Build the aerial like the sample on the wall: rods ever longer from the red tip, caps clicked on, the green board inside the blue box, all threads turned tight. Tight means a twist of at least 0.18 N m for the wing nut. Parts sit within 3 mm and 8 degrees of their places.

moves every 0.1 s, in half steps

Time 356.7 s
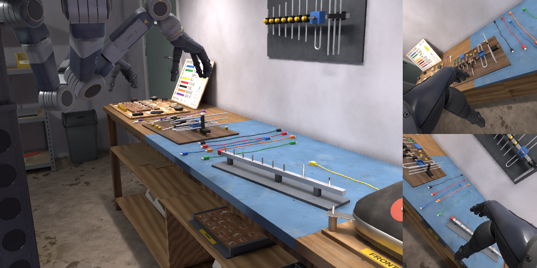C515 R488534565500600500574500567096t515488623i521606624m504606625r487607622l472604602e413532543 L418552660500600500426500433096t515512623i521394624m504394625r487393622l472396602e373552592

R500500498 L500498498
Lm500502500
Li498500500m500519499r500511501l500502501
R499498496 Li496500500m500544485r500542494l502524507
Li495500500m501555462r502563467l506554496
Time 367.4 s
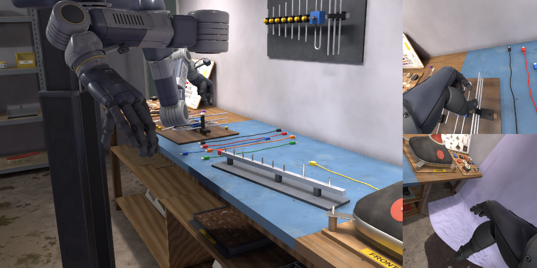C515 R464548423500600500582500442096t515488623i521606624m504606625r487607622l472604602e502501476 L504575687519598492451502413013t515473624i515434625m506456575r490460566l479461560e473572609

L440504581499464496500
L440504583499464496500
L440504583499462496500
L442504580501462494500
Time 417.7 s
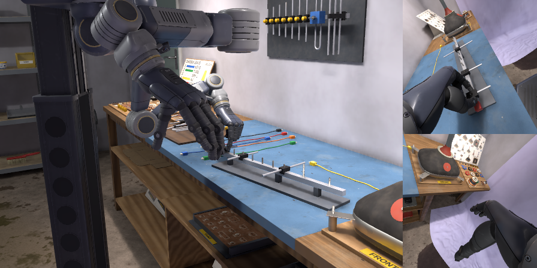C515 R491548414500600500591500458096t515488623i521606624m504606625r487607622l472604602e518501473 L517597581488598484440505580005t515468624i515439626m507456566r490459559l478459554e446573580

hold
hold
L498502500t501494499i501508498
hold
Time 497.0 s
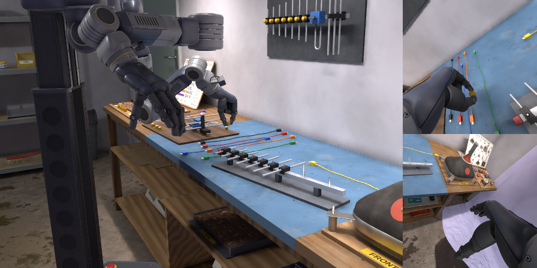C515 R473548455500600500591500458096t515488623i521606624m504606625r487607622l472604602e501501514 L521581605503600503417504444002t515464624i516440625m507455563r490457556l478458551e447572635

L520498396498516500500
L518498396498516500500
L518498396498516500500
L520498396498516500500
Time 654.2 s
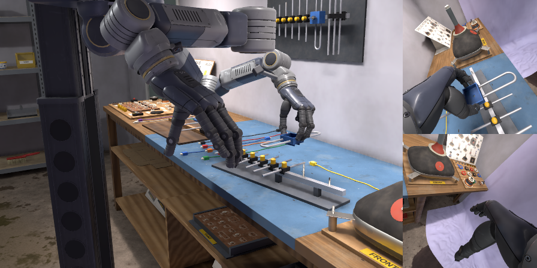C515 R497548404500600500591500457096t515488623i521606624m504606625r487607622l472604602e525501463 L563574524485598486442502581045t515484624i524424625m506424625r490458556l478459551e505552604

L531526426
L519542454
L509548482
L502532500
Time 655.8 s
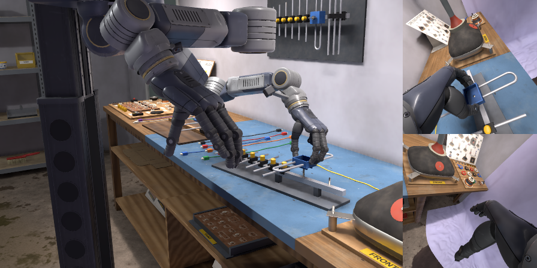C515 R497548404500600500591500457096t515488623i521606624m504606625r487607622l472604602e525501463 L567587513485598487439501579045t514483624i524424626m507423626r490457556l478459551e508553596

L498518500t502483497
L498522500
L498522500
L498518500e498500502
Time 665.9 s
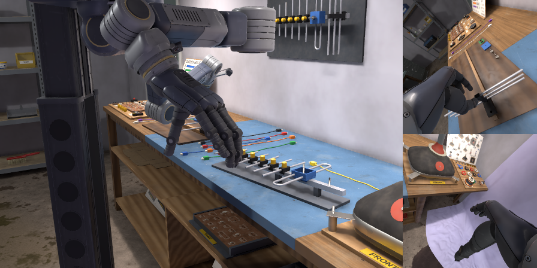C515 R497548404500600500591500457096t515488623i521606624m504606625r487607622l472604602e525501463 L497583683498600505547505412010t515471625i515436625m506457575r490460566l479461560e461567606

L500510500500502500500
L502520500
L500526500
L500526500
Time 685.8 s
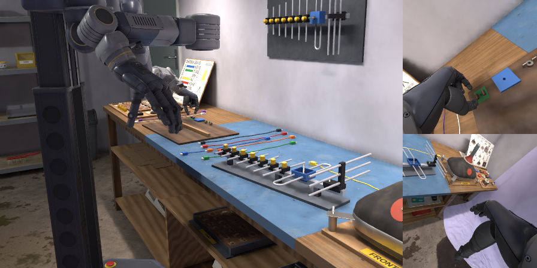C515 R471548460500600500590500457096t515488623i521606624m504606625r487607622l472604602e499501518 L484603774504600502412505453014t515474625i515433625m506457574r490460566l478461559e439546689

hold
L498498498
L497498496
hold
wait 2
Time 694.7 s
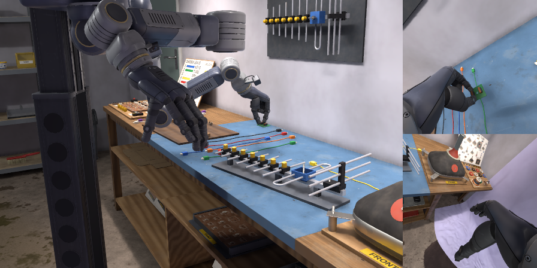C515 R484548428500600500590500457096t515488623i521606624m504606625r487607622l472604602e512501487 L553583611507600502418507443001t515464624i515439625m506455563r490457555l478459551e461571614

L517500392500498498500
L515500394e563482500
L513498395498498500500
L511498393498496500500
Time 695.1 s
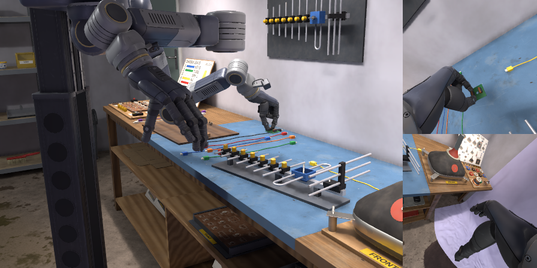C515 R484548428500600500590500457096t515488623i521606624m504606625r487607622l472604602e512501486 L557583587508600502419507442001t515464624i515439625m506455563r490457555l478459551e474568613

L511498391
L509498393500498498500
L509498393
L509500393498498498500e560464444
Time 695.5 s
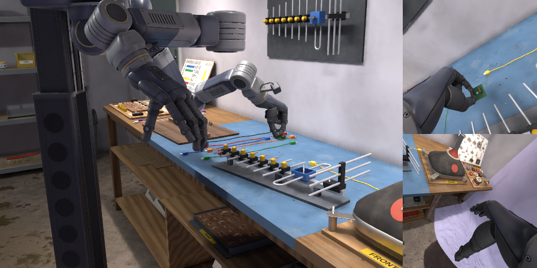C515 R484548428500600500590500457096t515488623i521606624m504606625r487607622l472604602e512501486 L559583564508600502420508440001t515464624i515439625m506455563r490457555l478459551e487562604

L511500393
L511498395498498500500
L509498395500498500500
L509498393500498498500
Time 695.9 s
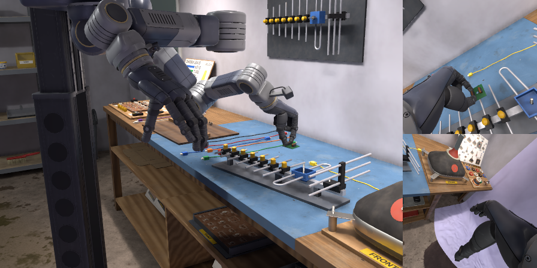C515 R484548428500600500590500457096t515488623i521606624m504606625r487607622l472604602e512501486 L562583540508600502422508438001t515464624i515439625m506455563r490457555l478459551e498553588

L509498393i501508497
L510498399498498498500
L508508424
L503518453
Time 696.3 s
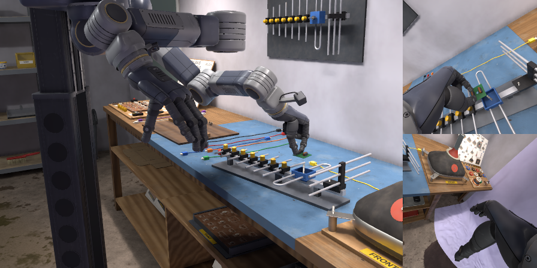C515 R484548427500600500590500457096t515488623i521606624m504606625r487607622l472604602e512501486 L565584518509600502423508437001t515464624i516440625m506455563r490457555l478459551e500543569

L501514480
hold
hold
L499500504
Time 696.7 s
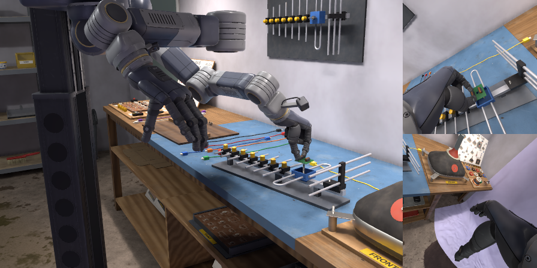C515 R484548428500600500591500457096t515488623i521606624m504606625r487607622l472604602e512501487 L565585515509600501423508437001t515464624i516440625m506455563r490457555l478459551e500541566

hold
L499504504495500505500
L501508506489502510500
L501510506491502508500
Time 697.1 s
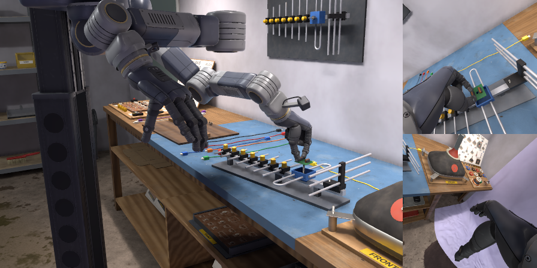C515 R484548427500600500590500457096t515488623i521606624m504606625r487607622l472604602e512501486 L565587516506600498422503438001t515464624i516440625m506455563r490457555l478459551e500542568

L499510506
L496508503498500502500
L498508502
L498512502
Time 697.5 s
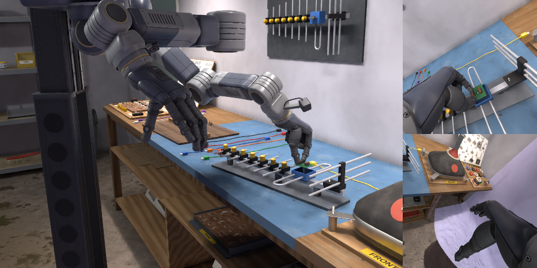C515 R484548427500600500590500457096t515488623i521606624m504606625r487607622l472604602e512501486 L565589516504600496422500438001t515464624i516440625m506455563r490457555l478459551e500543568

L498518502
L498518502
L498516502500500498500
L498510502
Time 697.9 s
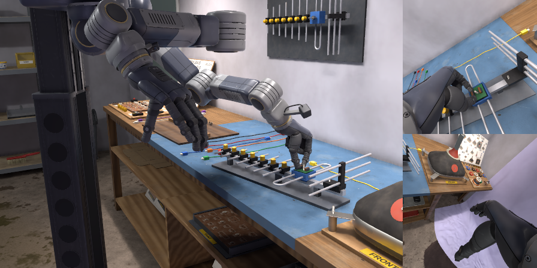C515 R484548427500600500590500457096t515488623i521606624m504606625r487607622l472604602e512501486 L565593516504600496422500438001t515464624i516440625m506455563r490457555l478459551e499544568

hold
hold
hold
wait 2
L499498504
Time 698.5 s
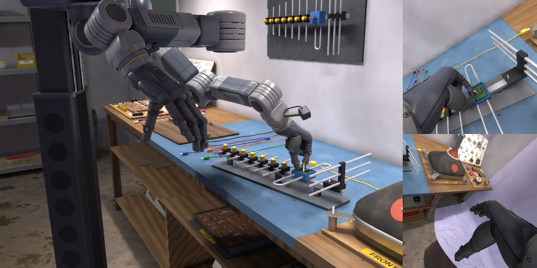C515 R484548427500600500590500457096t515488623i521606624m504606625r487607622l472604602e512501486 L565594516504600496422501438002t515464624i516440625m506455563r490457555l478459551e499544568

hold
hold
hold
Lt500496499i500504499
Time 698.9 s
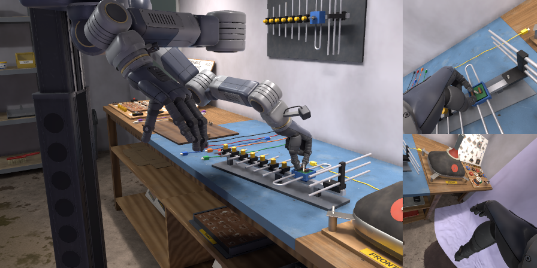C515 R484548427500600500590500457096t515488623i521606624m504606625r487607622l472604602e512501486 L565594516504600496422501438002t515465624i516440625m506455563r490457555l478459551e499544568

Lt500499500i500500501
Lt500501500i500498500
Lt500503500i500497500
Li500498499
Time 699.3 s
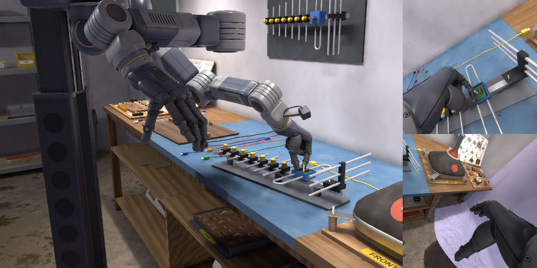C515 R484548427500600500590500457096t515488623i521606624m504606625r487607622l472604602e512501486 L565594516504600496422501438004t515466624i516438625m506455563r490457555l478459551e499544568

hold
hold
hold
L498490502i499498501
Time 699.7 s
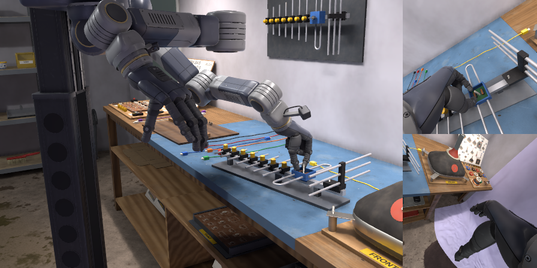C515 R484548427500600500590500457096t515488623i521606624m504606625r487607622l472604602e512501486 L565594516504600496422501438006t515467624i516438624m506455563r490457555l478459551e499544568

L498474502
L498470502t501502500i499500500m500501503r500502502l500501501
L498482502t500502500i500501500m500500504r500501504l501503503
Lt500502500m500502506r500502507l501502505
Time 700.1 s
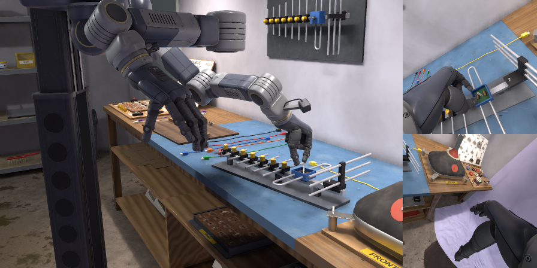C515 R484548427500600500590500457096t515488623i521606624m504606625r487607622l472604602e512501486 L565589516504600496422501438008t515469624i515436625m507456565r490458557l478460552e500543569

Lm500500507l501501503
Lm500500505r500501503l500500502
L496492515500498500500t500508500i500492500m500499504r500500502l500500502e508500511
L494484535500494500500t500517500i500483500r500500502
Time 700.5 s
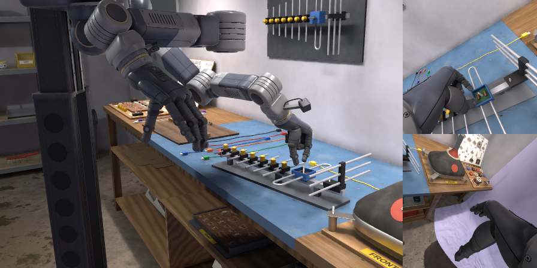C515 R484548427500600500590501457096t515488623i521606624m504606625r487607622l472604602e512501486 L565589517504600496422501437011t515472624i515435625m507456572r490459563l478461556e500543570

L490482562498490498500t500520500i500480500m500500502r500500502
L488488589498486498500m500500502r500500502l501500502
L487494607498484498500
L484498614498484498500r500501501
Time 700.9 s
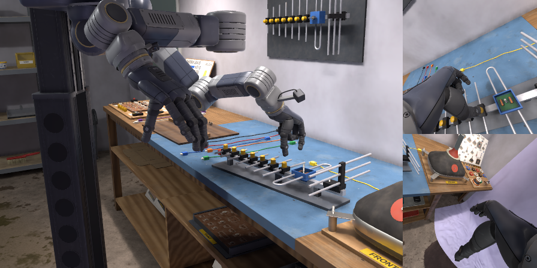C515 R484548428500600500591500457096t515488623i521606624m504606625r487607622l472604602e512501486 L563586535506600495429501430039t515491624i515415625m507456574r490459565l479461559e498552583

L484500614498484498500l500500501
L486500612499482496500e468534566
L485500610499482496500e465530562
L485500610498482498500
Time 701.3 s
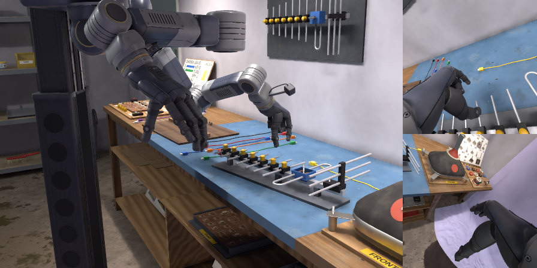C515 R484548427500600500590500457096t515488623i521606624m504606625r487607622l472604602e512501486 L560586559509599494438501422041t515492624i515415625m507456574r490460566l479461559e490560598

L486500612498482498500
L484500612500484498500
L484500612499484496500
L486500612499482496500
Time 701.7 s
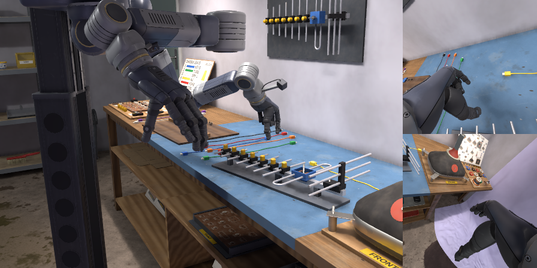C515 R484548428500600500591500457096t515488623i521606624m504606625r487607622l472604602e512501486 L557586583512599493448500414041t515492624i515415625m507456574r490460566l479461559e479567607

L485500610500482498500
L483498610500482498500e459512523
L481498610499482496500e459510521
L479500611499482496500
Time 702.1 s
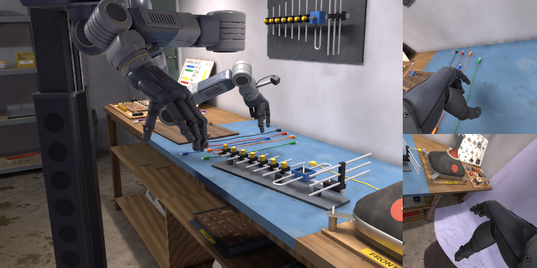C515 R484548428500600500590500457096t515488623i521606624m504606625r487607622l472604602e512501486 L554586607515599494460500408041t515492624i515415625m507456574r490460566l479461559e469570612

L477500609501482496500
L477498607501482496500
L475500607499482496500
L471500608499482496500
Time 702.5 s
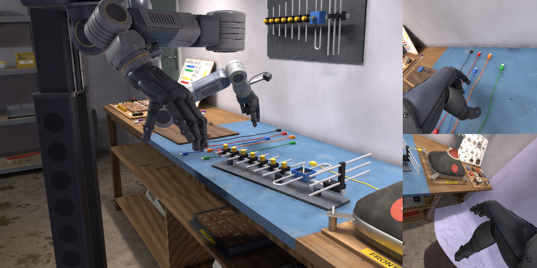C515 R484548428500600500590500457096t515488623i521606624m504606625r487607622l472604602e512501486 L549586631519598496473501404041t515492624i515415625m507456574r490460566l479461559e462571612

L467500607499482496500
L464498605501482496500
L464498605501482496500
L462500603499482496500
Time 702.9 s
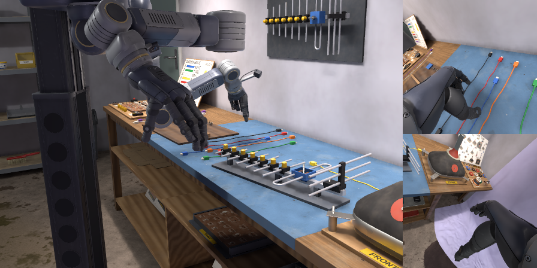C515 R484548428500600500590500457096t515488623i521606624m504606625r487607622l472604602e512501486 L542586655522598498486501401041t515492624i515415625m507456574r490460566l479461559e458572613

L458500604499482496500e495498517
L456498602501482496500e495496521
L453498601501482496500
L453498599501482496500
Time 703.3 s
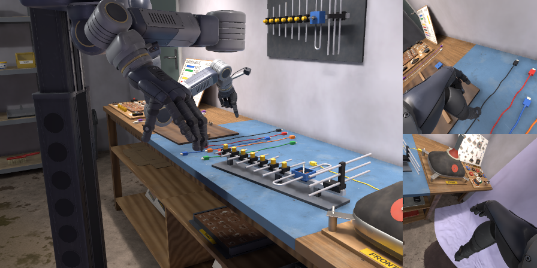C515 R484548428500600500590500457096t515488623i521606624m504606625r487607622l472604602e512501486 L533586677525597501500501400041t515492624i515415625m507456574r490460566l479461559e457571616

L451500599502482498500
L449498599501482496500
L447498598501482496500
L449498597501480496500
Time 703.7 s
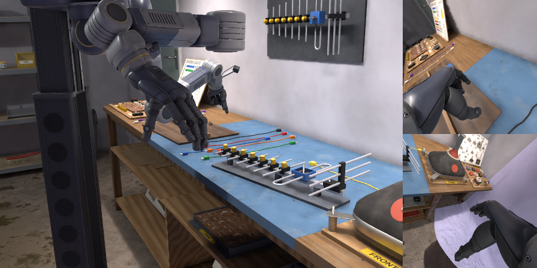C515 R484548428500600500590500457096t515488623i521606624m504606625r487607622l472604602e512501487 L522586699527596504513501401041t515492624i515415625m507456574r490460566l479461559e458570622

L449498597501480496500
L447498596503482495500e501484542
L447498596504482497500
L447498598502482498500
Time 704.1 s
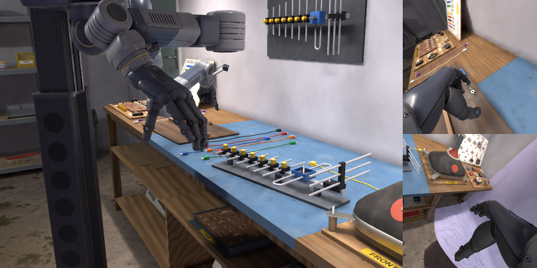C515 R484548428500600500591500457096t515488623i521606624m504606625r487607622l472604602e512501487 L511586721528595509527501404041t515492624i515415625m507456574r490460566l479461559e459566631

L449498597501482496500
L448498595503482495500
L450504593504482497500
L451512589504482497500
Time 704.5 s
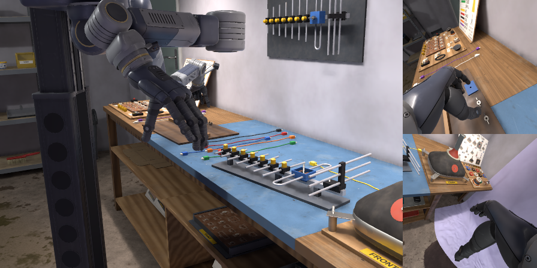C515 R484548428500600500591500457096t515488623i521606624m504606625r487607622l472604602e512501487 L500587742529595514540501408041t515492624i515415625m507456574r490460566l479461559e461559642

L459530573504486497500
L470552551502490498500
L482562529502492500500
L492560513
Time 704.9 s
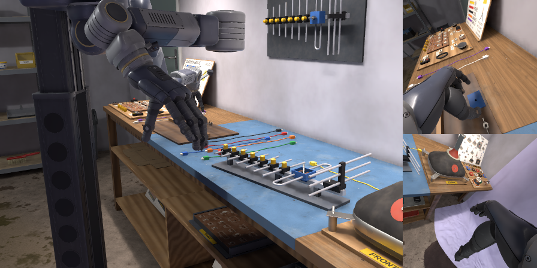C515 R484548428500600500590500457096t515488623i521606624m504606625r487607622l472604602e512501487 L493597755529594517547501412041t515492624i515415625m507456574r490460566l479461559e462553649

L498546502
L500520498
hold
hold
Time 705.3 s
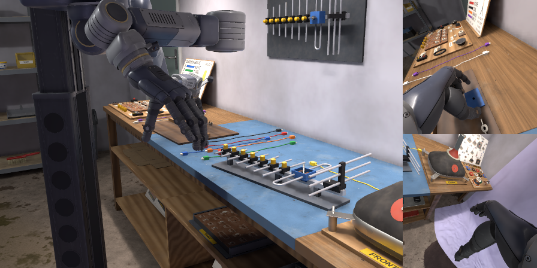C515 R484548428500600500591500457096t515488623i521606624m504606625r487607622l472604602e512501487 L493603755529594518548502412041t515492624i515415625m507456574r490460566l479461559e462553649

hold
hold
L497498496
L497498494
hold
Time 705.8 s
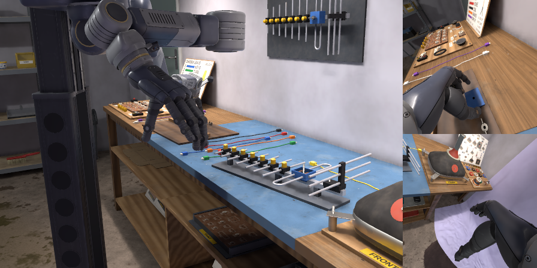C515 R484548428500600500590500457096t515488623i521606624m504606625r487607622l472604602e512501487 L493603755529594518548502412041t515492624i515415625m507456574r490460566l479461559e462554649

hold
hold
L493508497
L489518496
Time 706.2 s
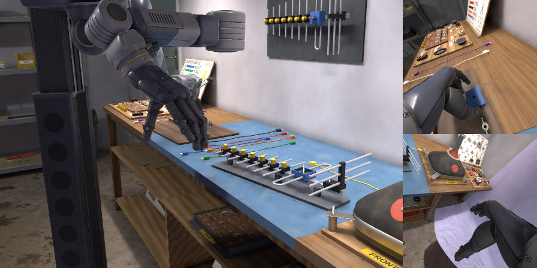C515 R484548428500600500590500457096t515488623i521606624m504606625r487607622l472604602e512501487 L493604755529594518548502412041t515492624i515415625m507456574r490460566l479461559e461554648

L491522495
L495520497
L502514500
L507506503
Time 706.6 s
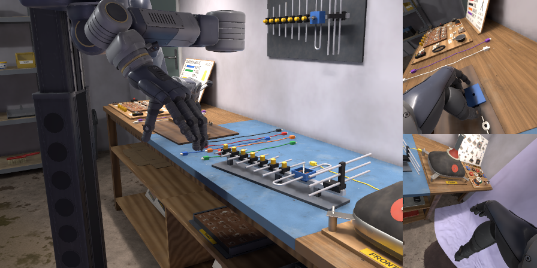C515 R484548428500600500590500457096t515488623i521606624m504606625r487607622l472604602e512501487 L493608755529594518548502412041t515492624i515415625m507456574r490460566l479461559e461554648

hold
L502502500
Lt501499500
hold
Lt501496500i500504500
Lt501495500i500505500
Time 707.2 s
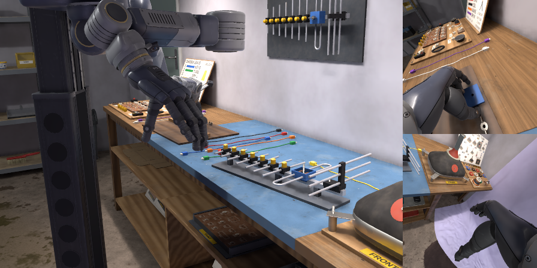C515 R484548428500600500590500457096t515488623i521606624m504606625r487607622l472604602e512501487 L493608755529594518547502412040t515491624i515416625m507456574r490460566l479461559e462553649

Lt500495500i500505500
Lt500495500i500505500
Li500505500
Lt500496500i500505500
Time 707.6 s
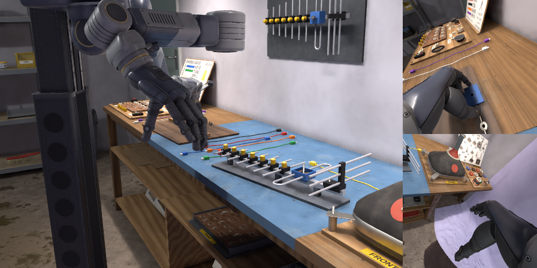C515 R484548428500600500590500457096t515488623i521606624m504606625r487607622l472604602e512501487 L493608755529594518548502412034t515488624i515423625m507456574r490460566l479461559e462553649

Lt500495500i500505500
Li500505500
Lt499498500i500502500
Lt500493500i501506499m500500498r500499499l500500499
Lt500488499i501510498m500500497r500500497l501500497
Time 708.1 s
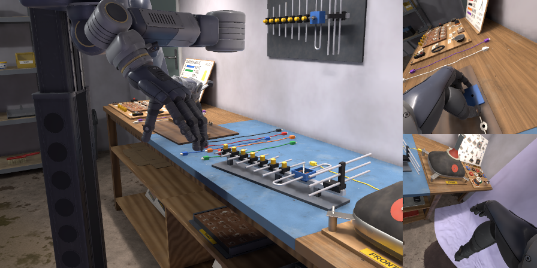C515 R484548428500600500590500457096t515488623i521606624m504606625r487607622l472604602e512501487 L493608755529594518548502412032t516488624i515426626m507456574r490460566l479461559e462553649

Lt500487499i501510498m500500497
L498498498t500485498i501511498m500500497r500500497l501499497
L498486498t500486498m500500497r500500497l501499497
L498472500m500500497e492502499
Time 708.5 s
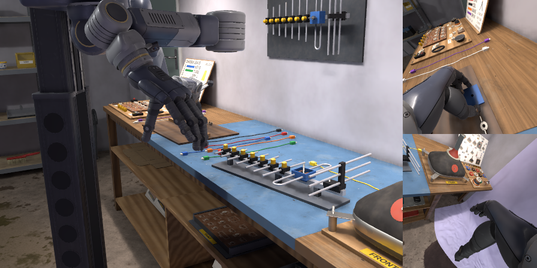C515 R484548428500600500590500457096t515488623i521606624m504606625r487607622l472604602e512501487 L493607755529594518548502412030t515486624i515427625m507456570r490460562l479460555e462554649

L498464498i501512498m500500497r500500497l500500498e492500501
L498466498
L498478498m500500497r500499497l500500498
hold
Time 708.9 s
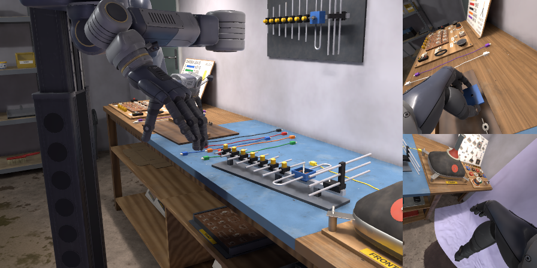C515 R484548428500600500590500457096t515488623i521606624m504606625r487607622l472604602e512501487 L493601755529594518548502412030t515486624i515426625m507456567r490460559l479460553e461554649

Lm500500497l500499498
Lm500499498r499499499
L500492498
L499470496
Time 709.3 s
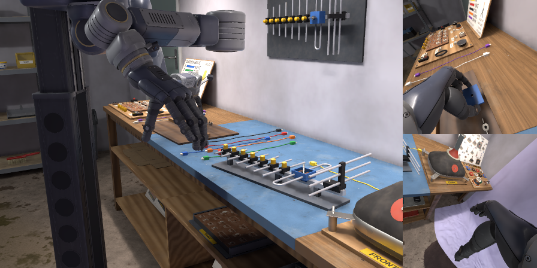C515 R484548428500600500590500457096t515488623i521606624m504606625r487607622l472604602e512501487 L493600755529594518548502412030t515486624i515426625m507455564r490459557l479459551e461554649

L501444494500502498500m500499499r500499499l500499499
L509428480500508498500
L518424461500516500500
L530442436500524500500
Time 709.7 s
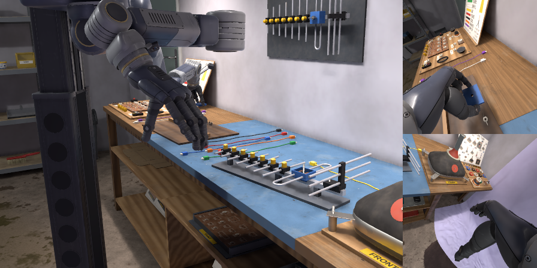C515 R484548428500600500590500457096t515488623i521606624m504606625r487607622l472604602e512501487 L496585749531594516540502409031t515486624i515426625m507454563r490458556l478458551e460556647

L540466419500532500500
L544486410500536500500
L546496406500538500500e482534452
L548500405500538500500e482530452
